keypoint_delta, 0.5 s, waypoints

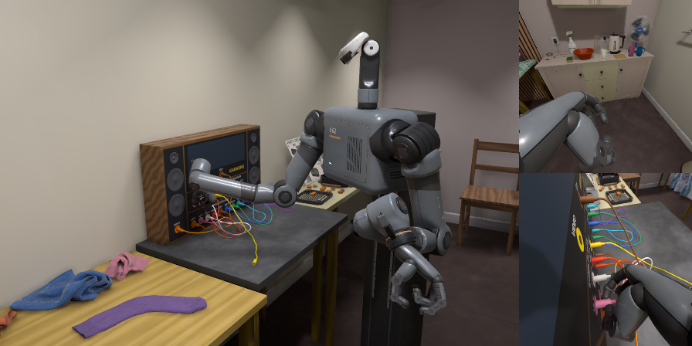R -275 572 1696, -59 76 25, 77 45 45, 0, tips 12 38 106, 25 57 110, 6 45 65, -13 42 58. L 311 490 756, -35 84 -42, -88 -13 46, 11, tips 18 -27 108, 26 -65 109, 6 -44 75, -13 -40 67. Base. Camera 702, 0 25 97, 100 1 0

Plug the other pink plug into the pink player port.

R504486496492496494509506505t506490502i501510499m500499512r500498510 L499500499504501499496500503t500500500i500500500m500500500r500500501 B500500501
